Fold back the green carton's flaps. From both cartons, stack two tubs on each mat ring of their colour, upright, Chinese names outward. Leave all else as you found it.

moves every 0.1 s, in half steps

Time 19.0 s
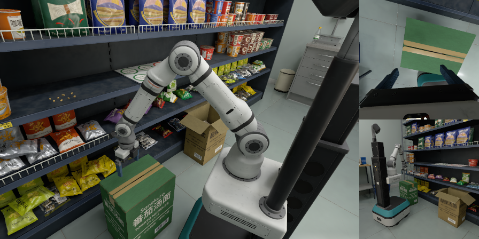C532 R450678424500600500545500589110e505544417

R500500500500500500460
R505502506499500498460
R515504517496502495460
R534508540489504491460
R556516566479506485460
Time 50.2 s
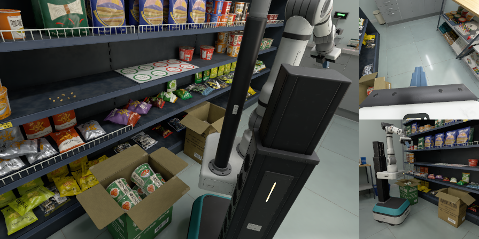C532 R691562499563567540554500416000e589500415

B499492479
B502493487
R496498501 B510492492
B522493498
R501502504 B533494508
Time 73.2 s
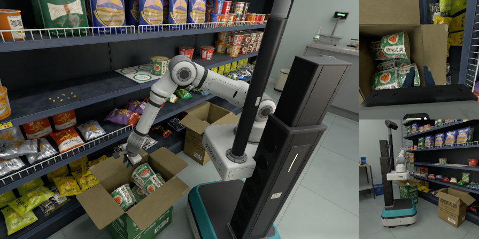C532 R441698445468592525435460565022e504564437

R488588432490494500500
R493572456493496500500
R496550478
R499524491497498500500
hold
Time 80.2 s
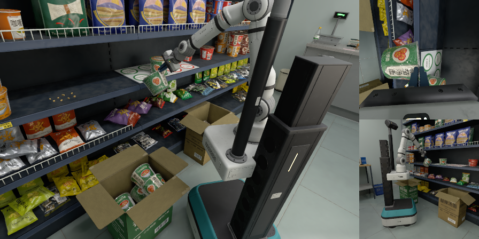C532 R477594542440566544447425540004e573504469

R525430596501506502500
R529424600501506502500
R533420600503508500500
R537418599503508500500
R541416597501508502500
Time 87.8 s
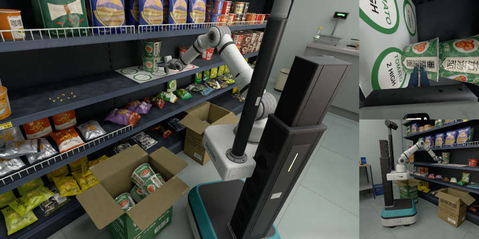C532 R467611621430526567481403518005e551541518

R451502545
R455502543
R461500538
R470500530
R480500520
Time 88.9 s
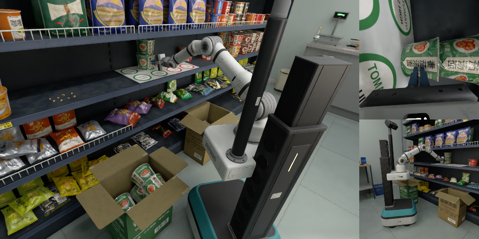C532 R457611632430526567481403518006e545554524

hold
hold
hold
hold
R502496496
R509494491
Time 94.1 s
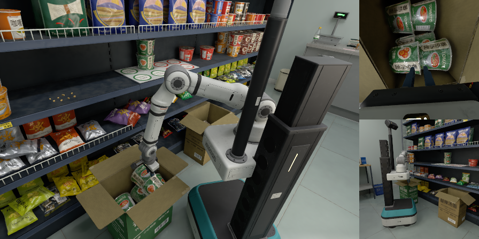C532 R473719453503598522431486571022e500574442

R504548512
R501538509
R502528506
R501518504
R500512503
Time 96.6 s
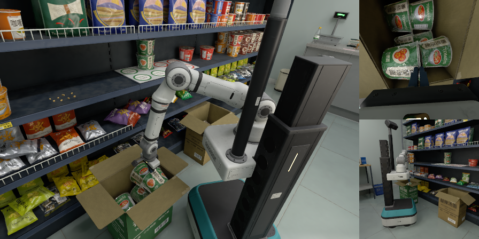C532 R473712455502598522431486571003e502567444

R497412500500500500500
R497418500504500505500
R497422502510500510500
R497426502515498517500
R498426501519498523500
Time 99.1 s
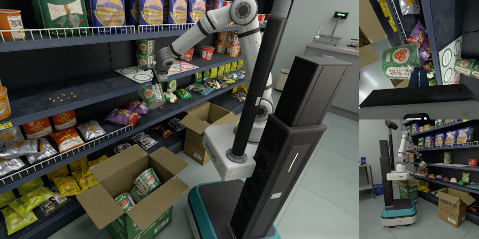C532 R470606523468578554458437566003e560507465

R499418604508490507500
R499418604509488509500
R501418603511490509500
R504420601513492511500
R506432587514494509500
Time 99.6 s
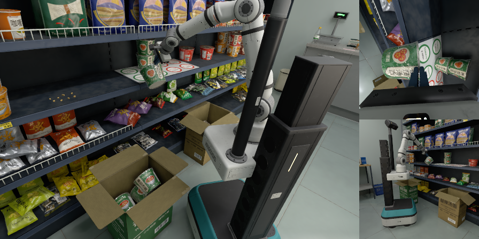C532 R470585550458571556458430557003e566506471

R506444570511496509500
R505462544
R503478525504500502500
R501492509503500500500
R500496503
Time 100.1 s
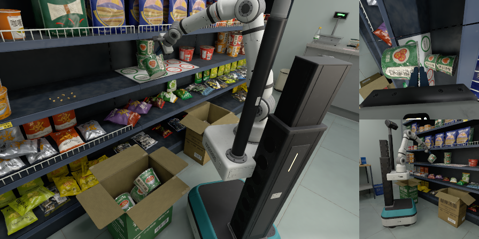C532 R471577561454566559459425552003e567506473

R500498500501500502500
hold
hold
R489500508
R475504520
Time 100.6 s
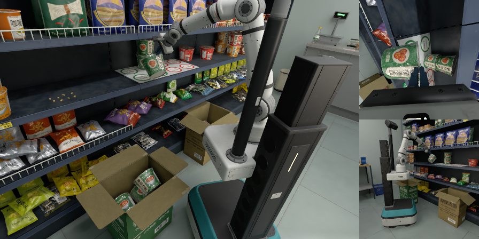C532 R470577561454566559460425552003e567507474

R457512539505500504500
R445518550510500507500
R445518550511500509500
R453518541513500511500
R471516528513500511500
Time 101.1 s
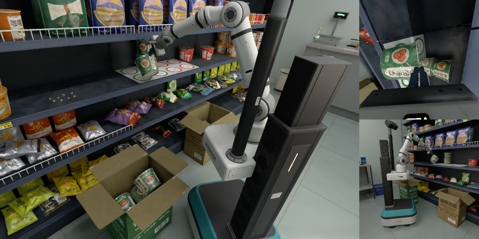C532 R458581573450559564464419546003e556513482

R481518514510500507500
R489518505
R494518502502500503500
R503514500505500504500
R509510496508500504500
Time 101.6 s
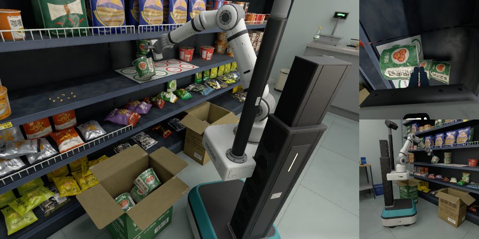C532 R455585575448552567468415541003e553516484

R513514491508502504500
R516516488509502506500
R518520484513502508500
R521524482518502511500
R524530475523502515500
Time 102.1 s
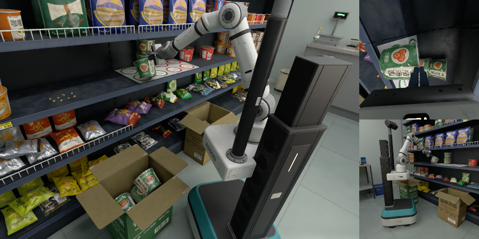C532 R459587570444539573477408531004e554514482

R526534471526500516500
R525536470527500517500
R523536474525500517500
R517532480521500515500
R507526490515502511500
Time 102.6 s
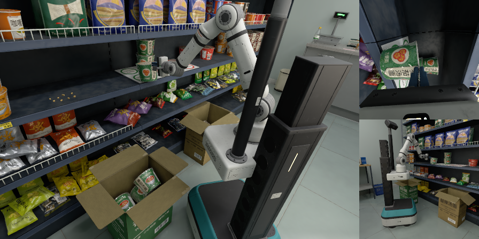C532 R465594562438511578493401508004e550516483

R490518510510506507500
R474508526505512504500
R461504538503518500500
R454504539501522502500
R454506536504522502500
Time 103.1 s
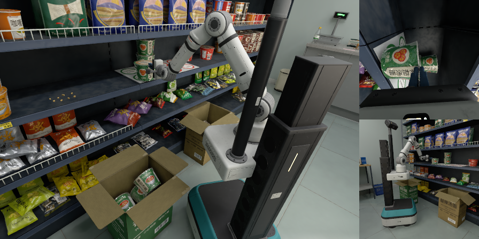C532 R458596568448504585498400504003e540524486

R464508529504518502500
R477510516505512504500
R490508507505504504500
R497506502
hold
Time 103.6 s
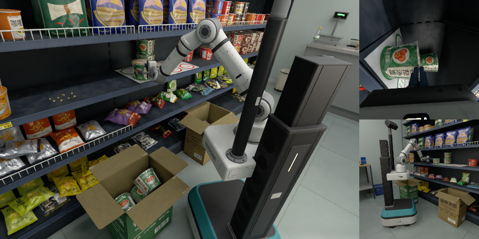C532 R453598572456500590501400500003e533531488

hold
hold
R498500501499500498513
hold
hold
hold
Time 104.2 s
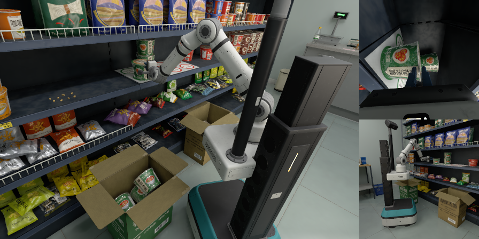C532 R452598572456500590500400500016e533531488

hold
hold
R503500498
R504498492
R509496481
R516492464
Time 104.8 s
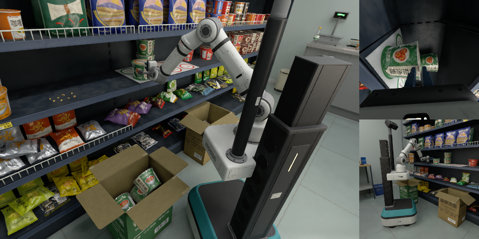C532 R453598571456500590500400500016e534530487

R522498445498502497506
R520508429492504493500
R511538420484504485500
R500570416476504478500
R494592413472504476500
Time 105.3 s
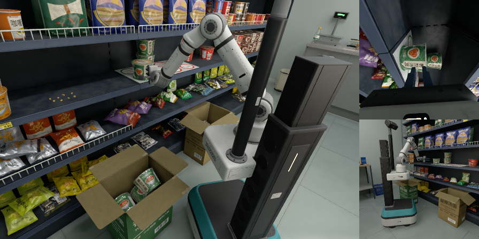C532 R457605553459514590490401511016e535525477

R492602411471504474500
R492602411471502474500
R492602411472500476500
R493602409474500477500
R494602408474498477500
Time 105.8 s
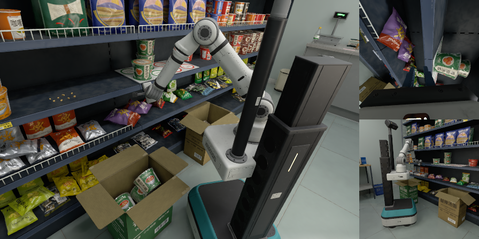C532 R455632529467544584470411534022e526530468

R496600409474498477500
R498598410475498479500
R500600408476496480500
R502598407476496480500
R504598408479496481500
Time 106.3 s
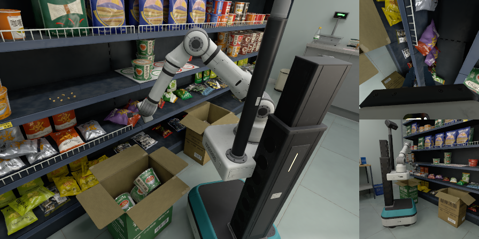C532 R454658505475566571453428551022e516540459

R506598406479496481500
R509598407478496484500
R510596409478496484500
R514596411481494484500
R517598411481494484500
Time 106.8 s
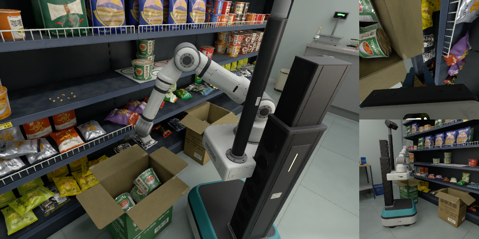C532 R456683481484581557441446560022e507553449

R520598411481496487500
R522598415481496487500
R522594425485496489500
R518590443489498491500
R513574463492498493500
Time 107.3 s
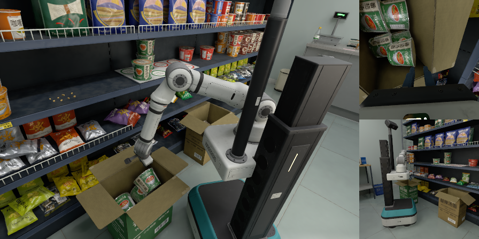C532 R461708461492589545434462565022e501570439

R507548482
R502524493497500500500
hold
hold
hold
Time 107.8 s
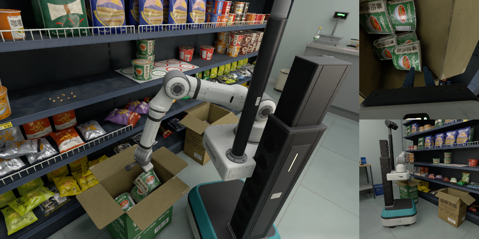C532 R462715459493590543433464565022e500576438

R499510506
R498522511501498502500
R499540518
R498550521501498502500
R498550524501498502500
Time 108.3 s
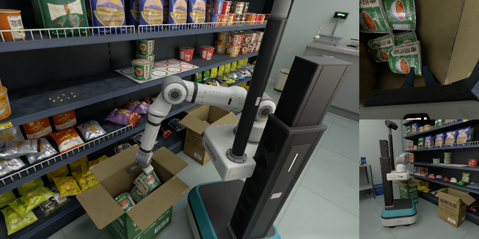C532 R462724463492590543433463564022e498583440

R497542520
R496532515
R497526512
R497516510
R499510506
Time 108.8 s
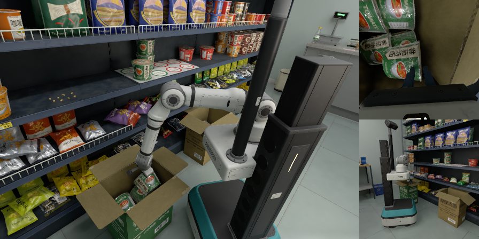C532 R461730466491590543433463564022e497590442

R501510504500500500478
hold
R500508503
hold
hold
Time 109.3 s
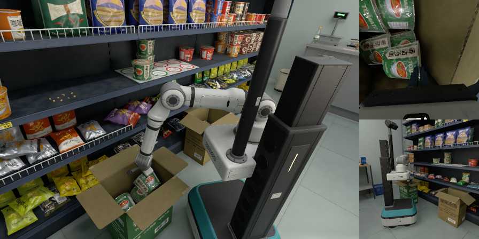C532 R461731466491590543433462564004e497591443

hold
hold
hold
R501504502
R502500499
R503488498
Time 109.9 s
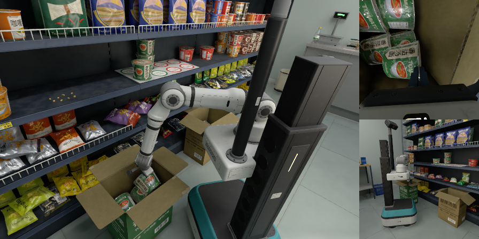C532 R461730466491590543433463564004e497590443

R506474491
R508450484502500503500
R513432478504500505500
R516416474502498506500
R517406473501496509500
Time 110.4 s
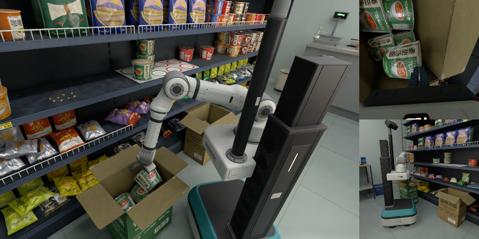C532 R464715461487589544433459562004e499577439

R512394476499496513500
R509386479501494514500
R510378483503494518500
R512374486507494520500
R513372491509494523500
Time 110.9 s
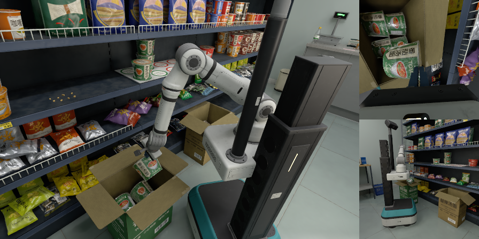C532 R467684456471584545438447558004e511549435

R515372497509492523500
R515380514505486516500
R515388534500478510500
R512402558491466501500
R513408575488460494500
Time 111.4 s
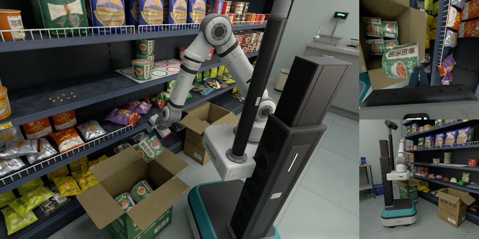C532 R471655464454581536432442545004e531524443

R511412586490458493500
R504412591492460496500
R500412594496468498500
R493410599498476501500
R487408598501484504500
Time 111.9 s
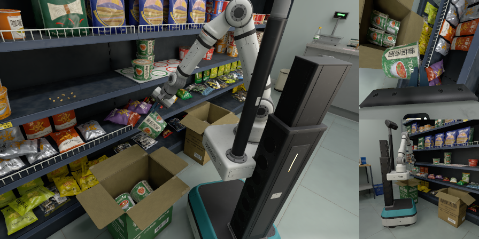C532 R471632488448584517420446526004e554510462

R487408601502490506500
R487408601503496508500
R487408601503500508500
R490406601503504508500
R493406602503506510500
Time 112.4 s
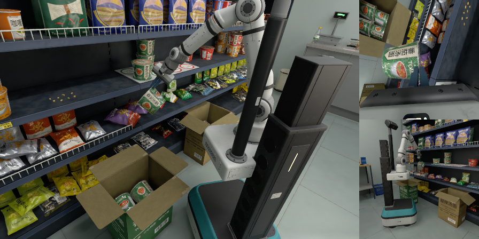C532 R469608515443580518423441523003e566506468

R497404601503508510500
R500402599504510509500
R504398596504510509500
R507398594504510512500
R511396593504510512500
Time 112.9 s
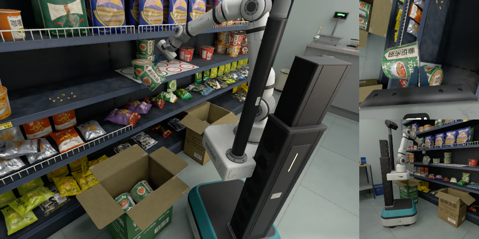C532 R470583540438575524431433528003e572505471

R516394590505512511500
R518392586507512512500
R522394581507510512500
R521406569505510511500
R520424555504508509500
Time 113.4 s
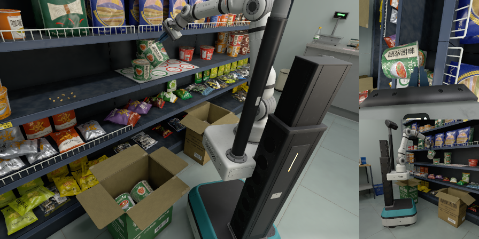C532 R475557561434567533440426531003e576504473

R515450534504506505500
R509472519
R502488506501502502500
hold
hold
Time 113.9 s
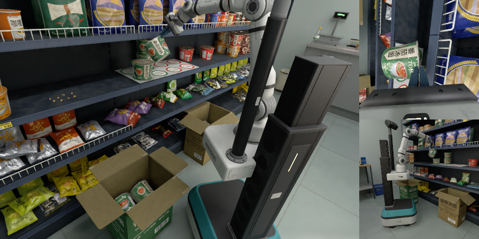C532 R476551564434566535442425531003e576504474

R496502505503498508500
R489508513507498512500
R488514521511498522500
R487516527514500527500
R491518529514502527500
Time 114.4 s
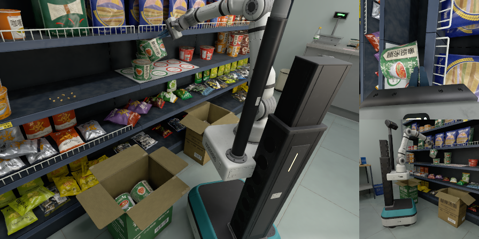C532 R474555569424551540455414524003e576505475

R491518529512502523500
R492518526510502517500
R493518520508502511500
R493518510505500506500
R496518501502500506500
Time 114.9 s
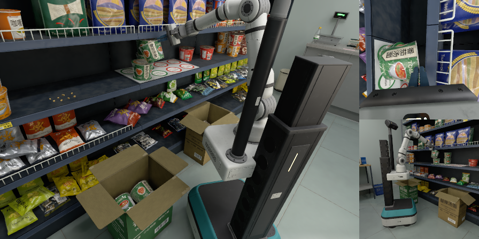C532 R471560574419539543465408518003e574506480

R502516493503498508500
R512518489505498511500
R519522486507498517500
R525528484509498523500
R530530483512500526500
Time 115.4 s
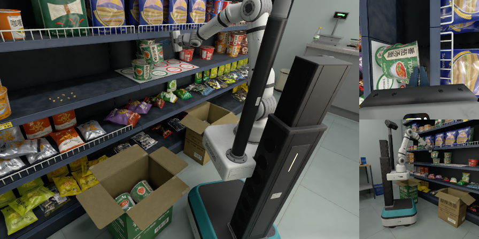C532 R476564571414523545480403511003e575506479

R531526485514502527500
R525520490514502522500
R512514499510500517500
R489508513505494511500
R469504522502488506500
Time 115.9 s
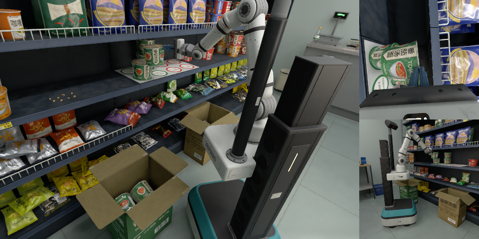C532 R479569571411505544495400502003e573508484

R453502534502484503500
R447500539501480502500
R446500542501476502500
R451500541501476502500
R458504538501480504500
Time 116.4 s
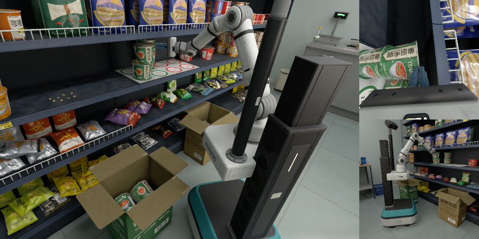C532 R465569581404504526496400501003e565517498

R467508529502486506500
R480510517502492506500
R491508509502496506500
R498504504
hold
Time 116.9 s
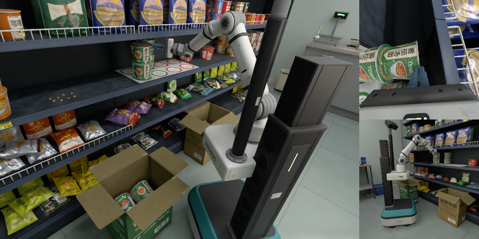C532 R462571584402499520501400500003e561523506

hold
hold
R500498500500502500513
hold
hold
hold
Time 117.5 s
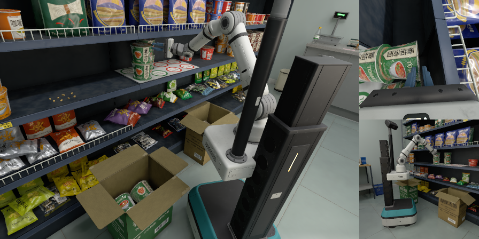C532 R462571584402499521501400500016e561523505

R504500499
R510500497
R524508492
R541520488499502498500
R537540480498514494491
